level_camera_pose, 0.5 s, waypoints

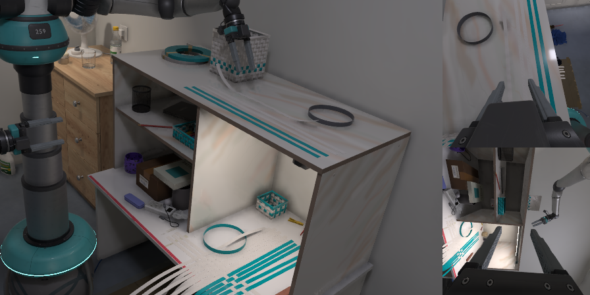R -432 606 1204, 78 0 63, 0 -100 -1, 64. L 125 414 1424, 33 86 -38, -76 0 -65, 52. Camera 1569, 5 45 89, 99 -11 0
R392651551578500563500400499064 L531603606533586462424500435052

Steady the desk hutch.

R392651551578499563500400498064 L518592595533586462424500435066
